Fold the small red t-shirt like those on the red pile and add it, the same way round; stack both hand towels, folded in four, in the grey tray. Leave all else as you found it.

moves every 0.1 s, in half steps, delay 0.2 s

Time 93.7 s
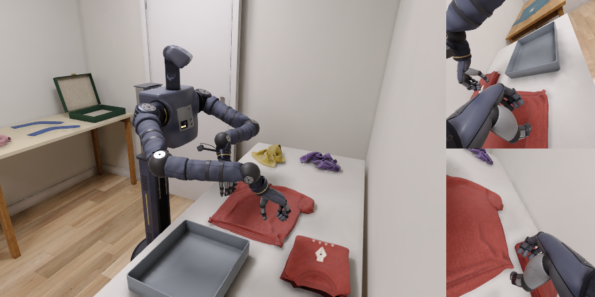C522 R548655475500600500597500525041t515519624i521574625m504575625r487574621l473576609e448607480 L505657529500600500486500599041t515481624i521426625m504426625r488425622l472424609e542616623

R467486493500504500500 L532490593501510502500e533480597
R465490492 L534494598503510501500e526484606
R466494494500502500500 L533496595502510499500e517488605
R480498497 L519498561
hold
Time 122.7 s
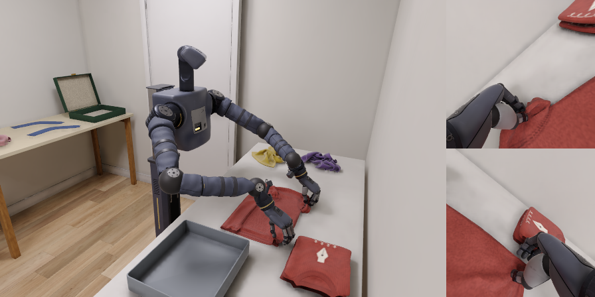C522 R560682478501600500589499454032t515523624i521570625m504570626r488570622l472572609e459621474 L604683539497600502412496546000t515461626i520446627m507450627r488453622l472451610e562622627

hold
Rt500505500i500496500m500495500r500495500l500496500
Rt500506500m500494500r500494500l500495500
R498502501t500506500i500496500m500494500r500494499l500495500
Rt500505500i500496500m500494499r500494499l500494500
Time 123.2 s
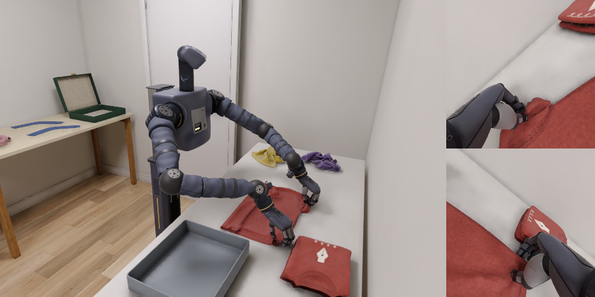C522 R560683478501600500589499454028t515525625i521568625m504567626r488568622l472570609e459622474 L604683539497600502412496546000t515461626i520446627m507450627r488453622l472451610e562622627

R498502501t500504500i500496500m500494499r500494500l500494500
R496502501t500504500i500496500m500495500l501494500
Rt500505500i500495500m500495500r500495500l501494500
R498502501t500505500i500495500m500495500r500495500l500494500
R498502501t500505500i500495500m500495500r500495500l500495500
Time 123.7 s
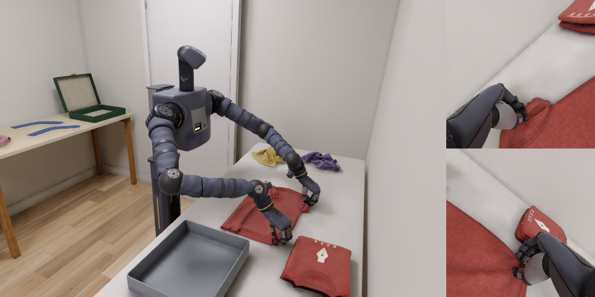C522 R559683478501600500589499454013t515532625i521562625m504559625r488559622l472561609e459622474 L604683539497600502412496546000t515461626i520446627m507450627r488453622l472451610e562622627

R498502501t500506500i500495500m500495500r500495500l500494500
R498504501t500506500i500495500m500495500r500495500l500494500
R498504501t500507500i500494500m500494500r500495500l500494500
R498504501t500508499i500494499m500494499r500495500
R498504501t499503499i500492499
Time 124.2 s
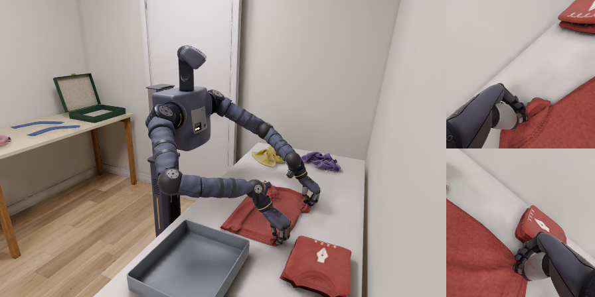C522 R559683478501600500589499454002t516537625i521555626m504553626r488551622l472552610e458622474 L604683539497600502412496546000t515461626i520446627m507450627r488453622l472451610e562622627

Rt500510497i500494498
Rt501522492i499488496m500492496
Rt503533485i498483493m501490494
Rt504537482i498481491m501488493
Ri497481491
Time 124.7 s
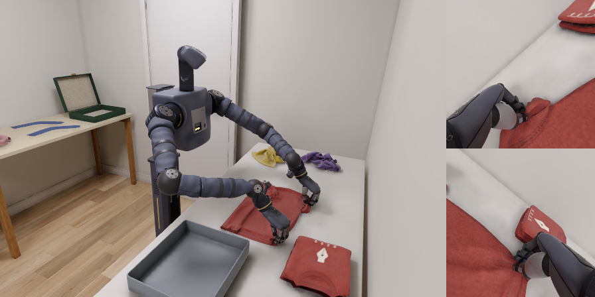C522 R559683479501600500589499454000t516538626i522554626m503551627r488547622l472549610e458622474 L604683539497600502412496546000t515461626i520446627m507450627r488453622l472451610e562622627

hold
Ri499480491
hold
hold
Rm503491495
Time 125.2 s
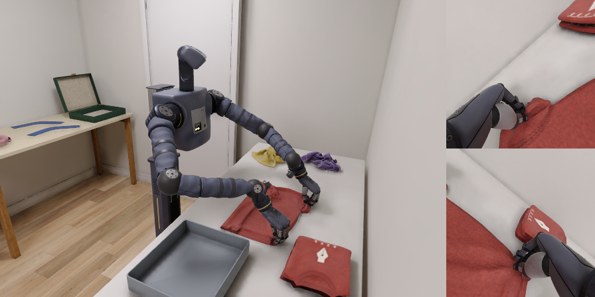C522 R558683479501600500589499454000t516541625i523553626m502549626r488547622l472549610e458622474 L604683539497600502412496546000t515461626i520446627m507450627r488453622l472451610e562622627

hold
hold
hold
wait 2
R499494503496500495500 L496486501497500497500
R497486503495500493500 L491468504495500493500e511488524
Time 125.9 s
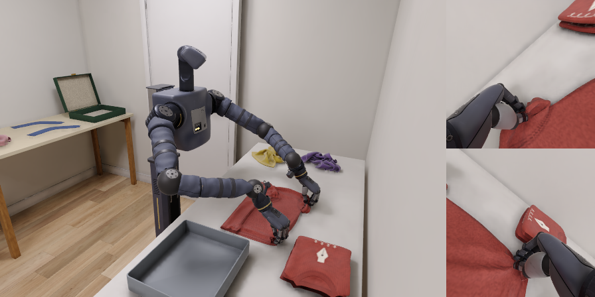C522 R558683479501600500589499454000t516541625i523554626m503549626r488547622l472549610e458622474 L604683539497600502412496546000t515461626i520446627m507450627r488453622l472451610e562622627

R493480505496500491500 L486458508495500491500
R491476504496500491500 L482456509496500489500
R486480508495500491500 L475460514496500491500
R484482508495500493500 L470462516495500491500
R482484509497500493500 L464466518495500491500
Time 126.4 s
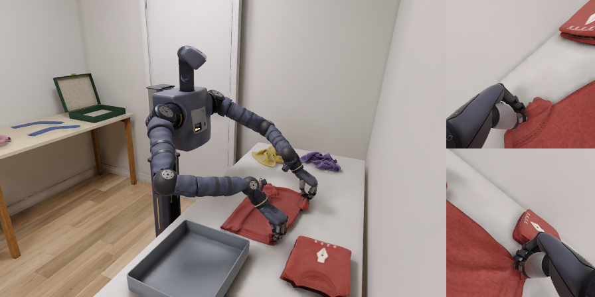C522 R557679480509599495588490454000t516541625i523554626m503549626r488547622l472549610e453622472 L600673541505600498412506546000t516461626i520446627m507450627r488453622l472451610e564620634

R481484512496500491500 L459470522495500491500
R476486511495500491500e474494493 L456472524496500491500
R475488514495500491500 L452476525496500491500
R475490514496500491500 L450482526495500491500e500500528
R473494515497500493500 L448490527495500493500
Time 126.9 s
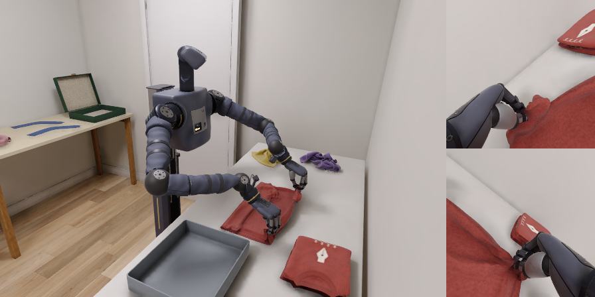C522 R551675482517598491587481454000t516541625i523554626m503549626r488547622l472549610e446621471 L590665547514599493413516546000t516461626i520446627m507450627r488453622l472451610e565621643

R473498513495500493500 L448494527497500493500
R473500513495500493500 L448500527496500491500
R475502512495500491500 L450504526495500491500
R475502514496500491500 L450508526495500491500
R477504513497500493500 L454512524496500491500e491514514
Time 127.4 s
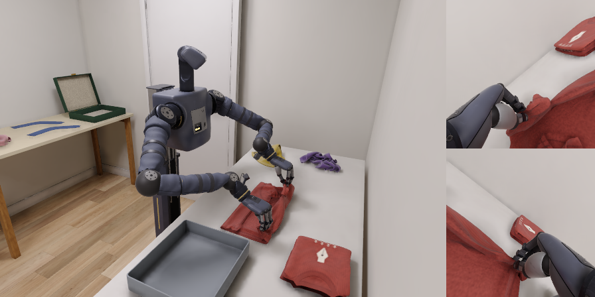C522 R545674486524596487585473455000t516541625i523554626m503549626r488547622l472549610e438622470 L576663554522597488414525545000t516461625i520446627m507450627r488453622l472451610e563624650

R479508512495500493500 L457516523496500491500
R480512510495500491500 L463524521496500491500
R482514509496498491500 L466530517495500491500
R486514508497500493500 L473532513495500491500
R490516506495500493500 L478534511496500491500
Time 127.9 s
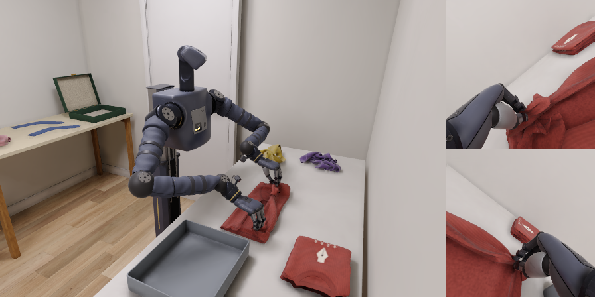C522 R539676489532593484583464457000t516541625i523554626m503549626r488547622l472549610e432624471 L565669560531594483417535543000t516461625i520446627m507450627r488453622l472451610e559629654

R493518505495500491500 L486538508496500491500e486518503
R494518502496500491500 L490538506495500491500e488516502
R496512501 L493524505
hold
L500500500
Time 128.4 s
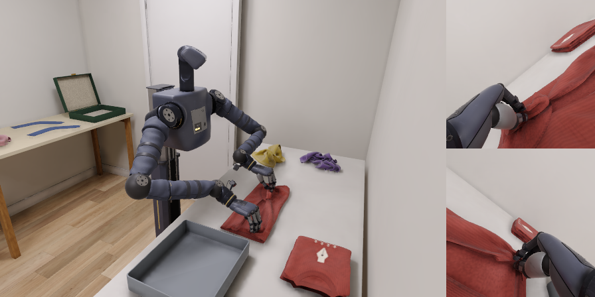C522 R537680489538591481580458458000t516541625i523554626m503549626r488547622l472549610e429627473 L562677561537591480420542542000t516460625i520446627m507450627r488453622l472451610e556634656

hold
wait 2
R496500501 L509500496
R493500503 L516502492
R490500502 L518502491
R490500502 L518500491
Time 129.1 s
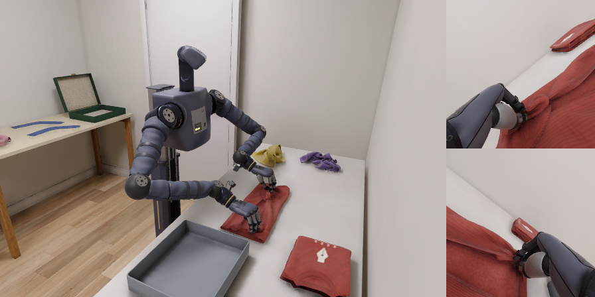C522 R537680490538591481580458458000t516541625i523554626m503549626r488547622l472549610e429627473 L563677561537591480420542542000t516460625i520446627m507450627r488453622l472451610e556634655

R493500503 L518500491
R493500503 L516502492
hold
R498498501
L500500500
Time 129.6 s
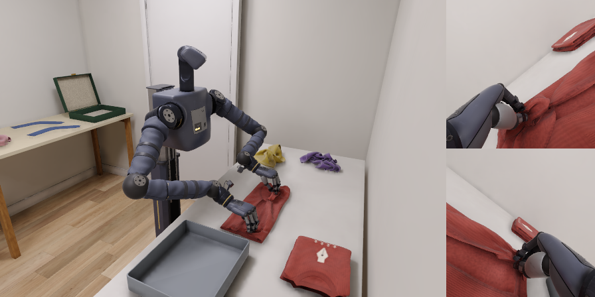C522 R535680490538591481580458458000t516541625i523554626m503549626r488547622l472549610e427626473 L568678558537591480420542542000t516460625i520446627m507450627r488453622l472451610e556633655

hold
hold
L500500500
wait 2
R500500500501500504500t502524489i497488495m501496497r499505500l499504500 L500498500501500504500t502475488i500512495m498507495r499495500l499496500
R498500501503500507500t500503497i498505500m501510500r500510500l498511501 L500498500505500507500t500496496i500498498m497493498r499487501l499486501
R498498501504500509500t499485499i499508498m501516500r500518500l499523501 L500496500506500510500t499514499i500487500m498486499r499479501l500479500
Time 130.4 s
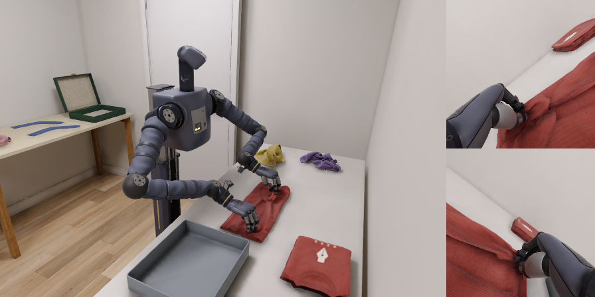C522 R535680490537591481581459458000t516541625i523554626m503550626r487548622l472550609e427626473 L567678558536591481419541542000t516460625i521446627m506449627r488452622l472450610e556633655

R496498501505500509500t499481500i499514499m501519501l501517500 L498498501506500510500t499518500i499485500m499482500r500485500l501482500
R497498503505500509500t499482501i499514499m501513500r501508499 L498498501506500510500t500518501i500486499m499487500r501493499l501491499
R497498503504500509500t500493500i499508500m500505499r500507500l502503499e510486492 L498498501506500510500t500508500i500494499m500493500r501495499l501496499
R497496503504500509500i500502500r500505500 L498496501504500511500t500502500
R498496501505500509500 L496498501504500509500
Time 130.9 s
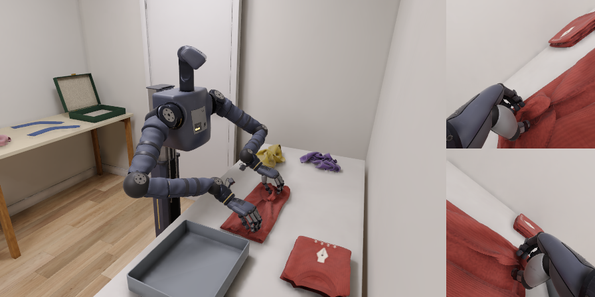C522 R534680491529594485584467456032t515524624i521570625m504570626r488566621l472570610e429624472 L567677559527595486416531544032t515477624i521429625m504430625r487433622l472429609e558632654

R496496501505500509500i500499500 L494500502505500509500l500499500
R494496502505500509500 L494498502506500510500e509490495
R495496504504498509500 L495498504506500510500
R497496503504500509500 L495500504506500510500
R494496502505500509500 L491500505504500509500
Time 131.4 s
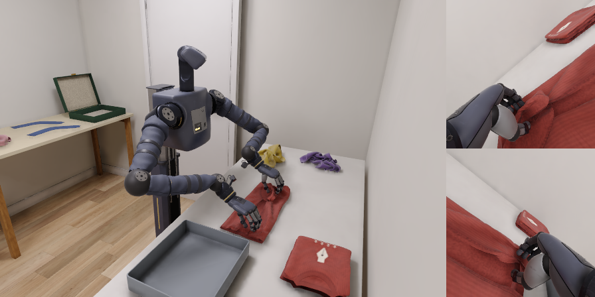C522 R532679492521597489586476455031t515524624i521569625m504570625r488570621l473571610e430621470 L565677559518598490413521545033t515477624i521429625m504430625r488430622l473427609e559630653

R493494503505500507500 L486500508504500509500
R491494504502500506500 L478502511505500509500
R490494506502500506500 L473502513505500509500
R488494507502500506500 L469502514503500507500
R488492507502500506500 L466502517503500507500
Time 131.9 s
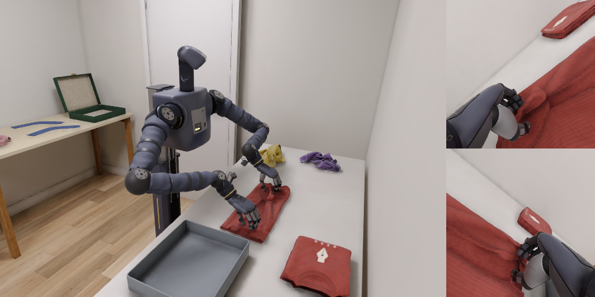C522 R530678493515599492588483455031t515524624i521569625m504570625r488570621l473571610e431619469 L560677562510599495412511546033t515477624i521429625m504430625r488430622l472427609e559630653

R490490506504500505500 L466502517505500509500e499500503
R491490504505500507500 L470502516505500509500e500498500
R494490502503500507500 L473502513505500509500
R497488503502498506500 L476500511505500509500
R502480506502492506500 L484492513502512506500
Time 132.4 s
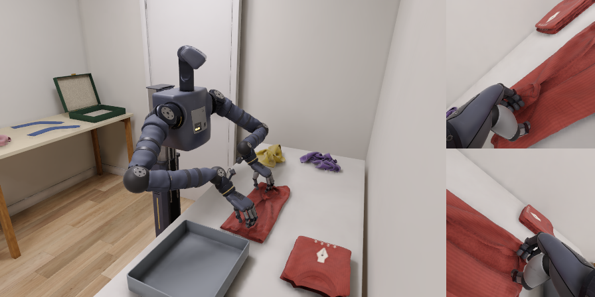C522 R527675494509599495588490454031t515524624i521569625m504570625r488570621l473571610e430617469 L552678566503600499411503546033t515477624i521429625m504430625r488430622l472427609e558630654

R507472506503482507500 L491482514501524502500
R513462510503478507500 L497470520500530500500
R518456514503476507500 L501458523500532500500
R522456519503476507500 L504456526500532500500
R523460521503476507500 L506460528500530500500e510448554
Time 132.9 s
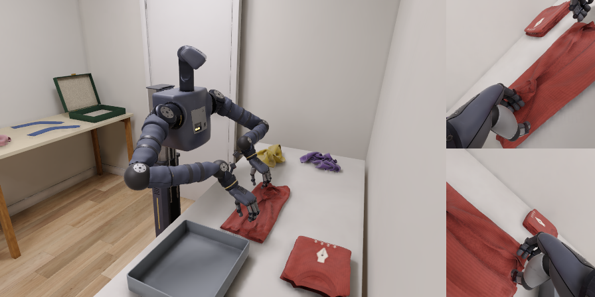C522 R529667497503600498595496468031t515524624i521569625m504570625r488570621l473571610e433613467 L549672571500600500423500563033t515477624i521429625m504430625r488430622l472427609e560625662

R523464521501478504500 L509468529500532500500
R525470520501478502500 L512474530501534502500
R526474522500476500500 L514478531501532502500
R527474524500476500500 L514478531500532500500
R527474526500478500500 L516478535500534500500
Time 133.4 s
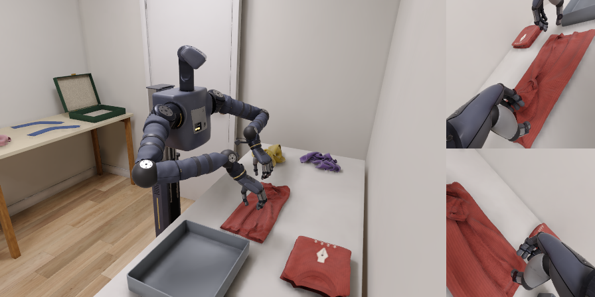C522 R536658502500600500599500490031t515524624i521569625m504570625r488570621l473571610e440610466 L552664579500600500445500583033t515477624i521429625m504430625r488430622l472427609e561612677

R530474527502478499500 L516478537500534500500
R532478528502476499500 L520480540498532501500
R535478529500476500500e542492503 L519482542499532503500
R536480533500478500500 L522484545501534502500
R536482533500478500500 L524486546500534500500
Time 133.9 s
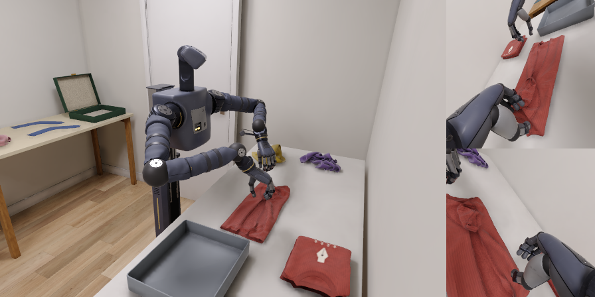C522 R544652510500600500599500511031t515524624i521569625m504570625r488570621l473571610e450609467 L556658589500600500473500596033t515477624i521429625m504430625r488430622l472427609e555601692

R539484534500476500500 L525486548500534500500
R542484535499476498500 L526488550500534500500
R542488537500478500500 L527490552500534500500
R542490537500478500500 L526494550500532500500
R527494526500486500500 L517498534500522500500
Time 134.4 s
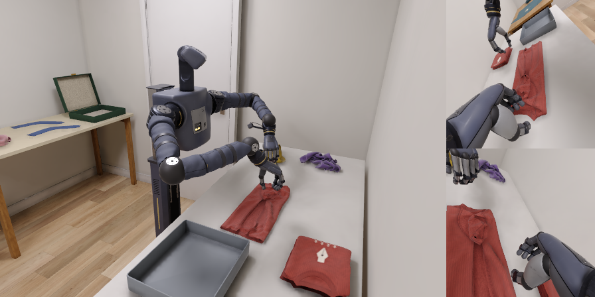C522 R555647519500600500595500532031t515524624i521569625m504570625r488570621l473571610e464609470 L563655602500600500504500600033t515477624i521429625m504430625r488430622l472427609e548594702

R510498509 L505500513
hold
hold
hold
hold
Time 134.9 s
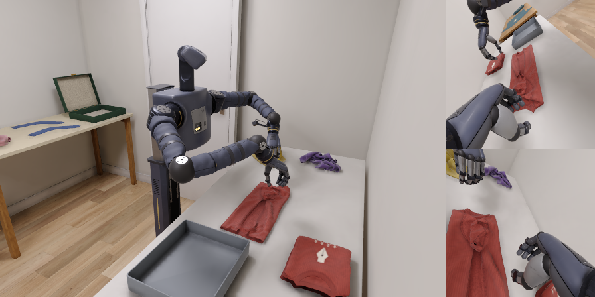C522 R558647522500600500592500538031t515524624i521569625m504570625r488570622l473571610e468609472 L565654606500600500513500599033t515477624i521429625m504430625r488430622l472427609e546593704

R521502533500490500500t500498500i500502500m500502500r500502500l500502500 L499504496500504500500m500499500r500499500l500499500
R537504563500480500500 L495508493498508501500
R546508574500476500500e566502537 L495514491498508501500r500499500
R545512572500476500500 L495516491498508501500
R543516571499478498500 L492518490498510501500
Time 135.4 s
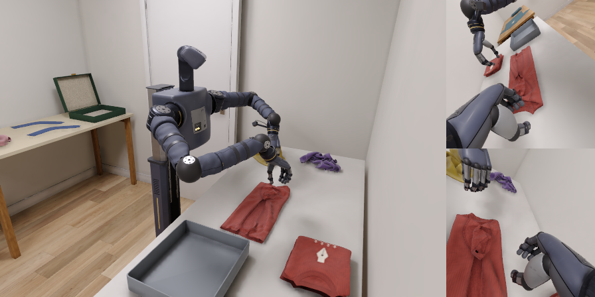C522 R565648533500600500587500549034t515522624i521571625m504571625r488572622l473573610e478610478 L564656605500600499517501598033t515477624i521429625m504429626r488429622l472426609e547594703

R538520569499478498500 L491518488498510501500
R536522565502476499500 L490520487497510499500
R538524565502476499500 L492522486497510499500
R535526563500478500500 L492524486498508501500
R533528562500478500500 L492524486498508501500
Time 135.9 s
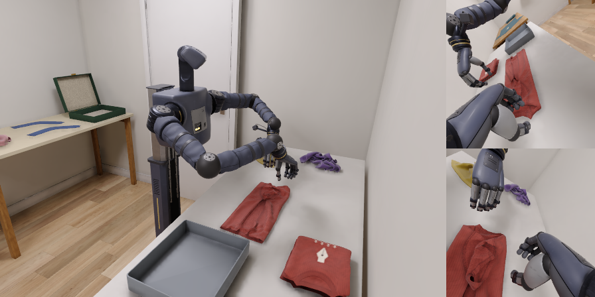C522 R576653551500600500575500567034t515522624i521571625m504571625r487572622l473573610e493613491 L562661602500600497526503596033t515477624i521429625m504429626r488428622l472426609e550597699

R534534564498480501500 L490526485498508501500e514506482
R534544566496484501500 L488530481498508501500e514510482
R532554567494484502500 L489532478496508501500
R531560563494484502500e537506578 L488536479496508501500
R525558553494484502500e534494571 L491536482496508501500
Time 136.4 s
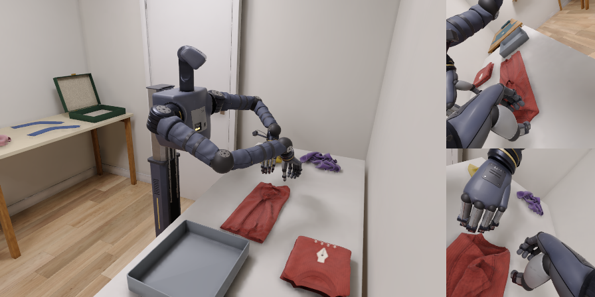C522 R585664569498600497561503579034t515522624i521571625m504571625r487572622l473573610e505616509 L560669597498600495533505594033t515477624i521429625m504429626r488428622l472426609e553601695

R517550534496486501500e528488556 L492534484498508501500
R508542516498492501500e515492533 L493530488
R504536505e505502518 L495528491
R500532500 L496526495
R500530500 L496524495
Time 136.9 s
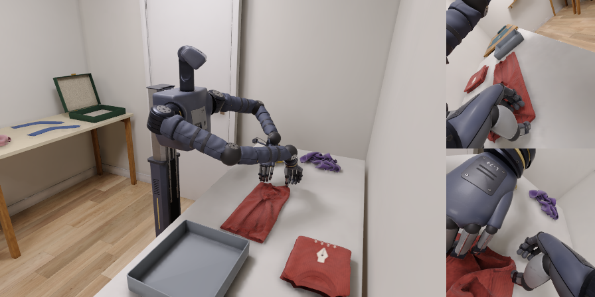C522 R589678577496600494553507584034t515522624i521571625m504571625r487572622l473573610e511615522 L558679593497600494538507592033t515477624i521429625m504429626r488428622l472426609e556605690

R500526500 L497522497
R500520500 L499520498
R500510500 L500512500
hold
Li500499500
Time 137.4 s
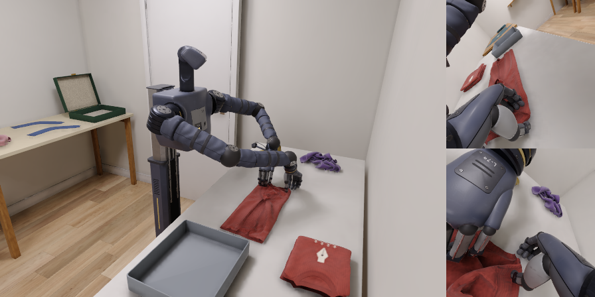C522 R589683577496600494553507584034t515522624i521571625m504571625r487572622l473573610e510618525 L557683592497600494538507592033t515477624i521429625m504429625r488428622l472426609e556608688

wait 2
Rt500501501
hold
Lm499500500
hold
Li501500500
hold
Rt500507499i500496500m500496500r500495500l500496500 Lt500495500i500504500m500505500r500505500l500505500
R497502499 L499500498i500505500
R497502497i500496500m500496500r500495500l500496500 L499500496t500495500m501505500r500505500l500505500
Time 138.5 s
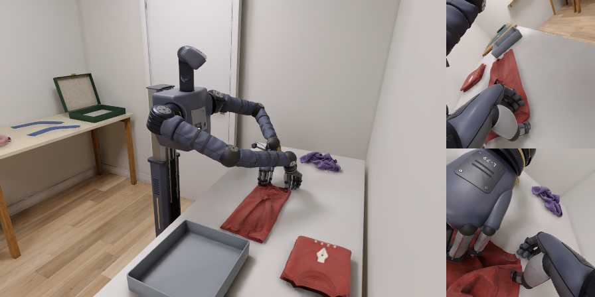C522 R589683577496600494553507584029t515526625i521569625m504570625r488569622l473571610e510618525 L557683592497600494538507592029t515475624i521431625m503431625r488431622l472429609e556608688

R498500494502500499500t500504500i500496500m500496500r500495500l500495500 L498502494t500496500i500505500m501505500r500505500l500505500
R498500494i500496500m500496500r500495500l500495500 L498502494502500499500t500496500i500505500m500505500r500505500l500505500
R497500497502500499500t500503500i500496500m500496500r500495500l500494500 L499500496t500496500i500505500m500505500r500505500l500505500
R497500497t500504500i500496500m500495500r500495500l500494500 L499500496502500499500t500496500i500505500m500505500r500505500l500505500
R498500494502500499500t500504500i500496500m500495500r500495500l500494500 L499502496t500496500i500505500m500505500r500505500l500505500
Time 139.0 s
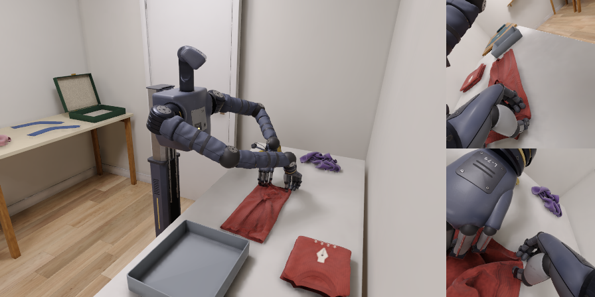C522 R588683576497600495553506584018t515531624i521564625m504564625r488562622l473564610e509618523 L557683591498600495538506592017t515469624i521438625m504438625r488438622l472436609e556608687

R498502494t500504500i500495500m500495500r500495500l500494500 L499502496502500499500t500495500i500505500m500505500r500505500l500505500
R497502497502500499500t500504500i500495500m500495500r500495500l500494500 L499502496t500495500i500506500m500505500r500505500l500505500
R497500497t500505500i500495500m500495500r500495500l500494499 L499502496502500499500t500495500i500506500m500506500r500505500l500505500
R498500494502500499500t500505500i500494500m500495500r500495500l500494499 L499502496t500494500i500506500m500506500r500505500l500505500
R499502496t501506500i500494500m500495500r500495500l500494500 L499502498502500499500t500493499i500507499m500506499r500505500l501505500
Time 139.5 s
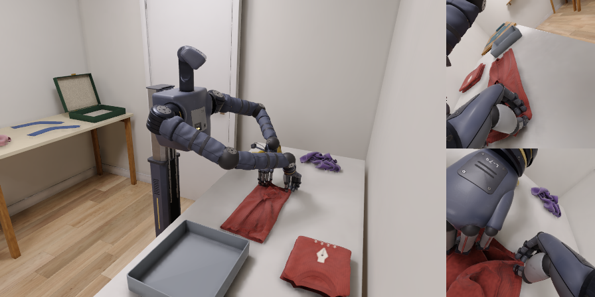C522 R587683575498600496554504584007t514536625i521558626m504557625r487555622l472555609e508619521 L556683590498600496538505592005t515464625i521445626m504445626r488446622l472444609e557608686

R499502498t500506499i500493499m500494499r500495500 L499504498502500499500t501492499i500508498m500507499r500505500l501505500
Rt500508499i500492498m500493499r500495500 Lt501494499i499504499m500502499r500504500
Rt501503499i500492498m500493499 Lt502481493i498510496m501505497l500503500
Rt501511497i499494498m500496498 L501504502t503469487i498516493m501508495
Rt503524491i498488495m501493496 Lt505463483i498519491m501510495
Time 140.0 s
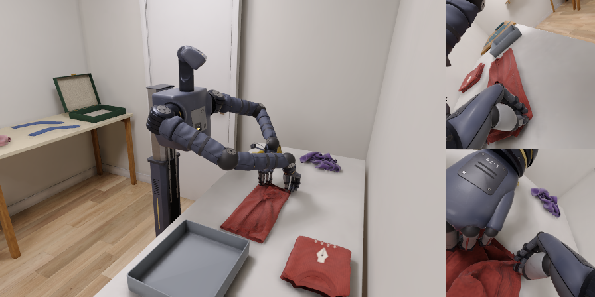C522 R587683575498600497553503584001t514537626i522553626m503552627r487547622l472549610e508619520 L556683590499600496538504592000t514463626i521449626m504448626r488452622l473450609e557608686

Rt504535484i498483492m501491494 Li500520491
Rt505537483i498480491m501489494
hold
Rt505535483m502490495 Lm500510495
hold
